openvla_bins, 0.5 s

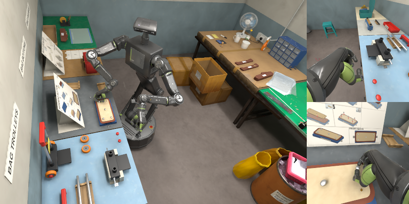R -481 4 1752, -19 94 29, -98 -19 -2, 6, tips 17 32 106, 18 61 108, 7 45 62, -10 42 56, -22 41 51. L -144 188 1442, -60 75 29, -56 -65 52, 13, tips 18 -27 106, 17 -67 107, 6 -43 74, -10 -40 66, -21 -39 60. Base. Camera 1332, 15 -70 -70

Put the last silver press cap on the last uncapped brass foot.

128 128 128 128 128 128 38 128 127 128 128 131 128 127 127 137 128 127 133 128 126 133 128 128 128 128 128 128 36 128 128 128 128 128 128 128 128 128 128 128 128 128 128 128 128 128 128
